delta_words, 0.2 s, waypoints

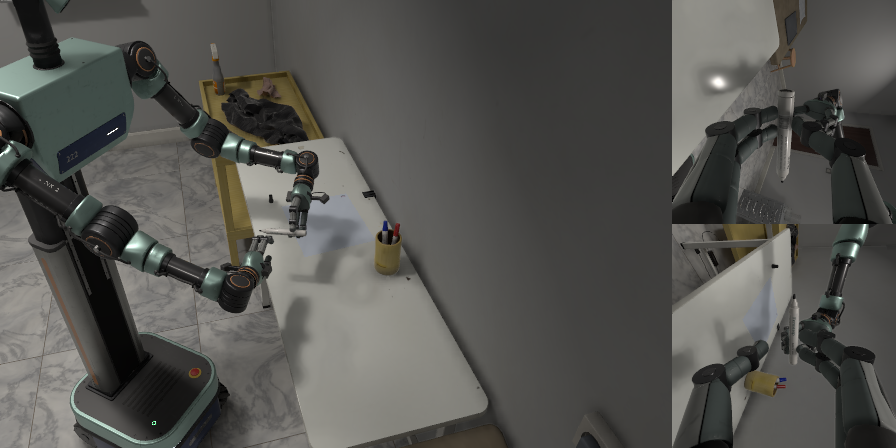R -186 1010 1147, 20 27 94, -5 -96 29, 33, tips 0 -26 146, 12 24 147, -12 24 147. L -119 1013 1236, -14 31 -94, -13 -95 -30, 12, tips 0 16 145, 12 -13 146, -12 -13 146. Camera 2046, 0 62 78, 100 0 0

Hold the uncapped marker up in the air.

R right 0 tipaway 0 close 1t500500500i500500500m500500500 L left 6 near 46 tipnear 4 cw 1 close 12t500489496i500509497m500508497
